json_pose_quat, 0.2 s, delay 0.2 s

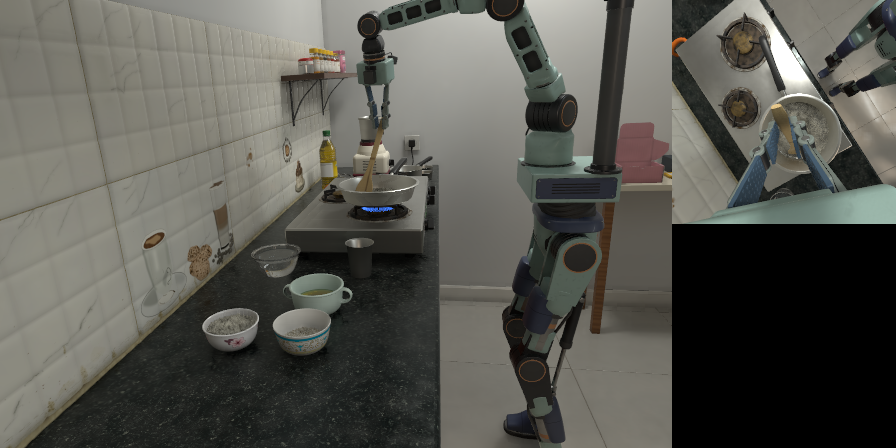R 524 20 369, -3 -22 -97, -95 30 -4, 20. Base. Camera 333 1489 501, 22 -93 -29, -97 -21 -6
{"arm": {"position": [0.524, 0.020, 0.369], "rotation": [0.078, 0.585, -0.803, 0.083], "gripper": 0.020}, "base": [0.000, 0.000, 0.000]}

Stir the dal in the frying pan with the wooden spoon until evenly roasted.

{"arm": {"position": [0.515, -0.025, 0.387], "rotation": [0.133, 0.542, -0.817, 0.146], "gripper": 0.000}}
